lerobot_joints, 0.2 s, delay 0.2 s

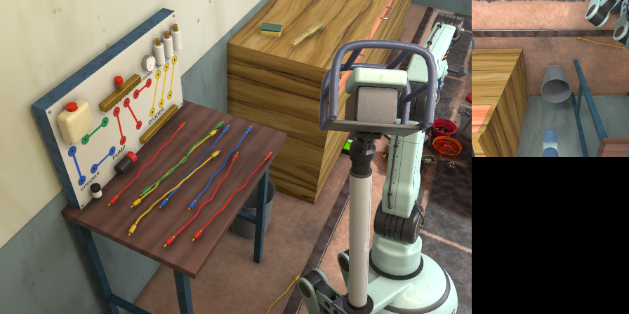R joints 65 0 81 13 93 -154, 252 -338 1019, 0 0 -100, 0 100 0, 142, tips 0 -82 147, 70 41 147, -70 41 147. Torso joints 13. Base. Camera -470 875 1948, 60 -39 -70, -54 -84 1
{"j1.pos": 65.1, "j2.pos": 0.0, "j3.pos": 80.9, "j4.pos": 12.5, "j5.pos": 93.2, "j6.pos": -153.6, "grip.pos": 100, "thumb_x.pos": 0.0, "thumb_y.pos": -81.5, "thumb_z.pos": 146.7, "index_x.pos": 70.5, "index_y.pos": 40.6, "index_z.pos": 146.8, "middle_x.pos": -70.5, "middle_y.pos": 40.6, "middle_z.pos": 146.8, "t1.pos": 13.0, "forward.pos": 0.0, "left.pos": 0.0, "turn_left.pos": 0.0}

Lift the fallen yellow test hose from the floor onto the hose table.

{"j1.pos": 58.8, "j2.pos": -5.6, "j3.pos": 93.0, "j4.pos": 12.0, "j5.pos": 85.1, "j6.pos": -139.4, "grip.pos": 79, "thumb_x.pos": 0.0, "thumb_y.pos": -65.5, "thumb_z.pos": 146.5, "index_x.pos": 53.6, "index_y.pos": 31.1, "index_z.pos": 146.7, "middle_x.pos": -53.6, "middle_y.pos": 31.1, "middle_z.pos": 146.7, "t1.pos": 13.0, "forward.pos": 0.0, "left.pos": 0.1, "turn_left.pos": 0.0}
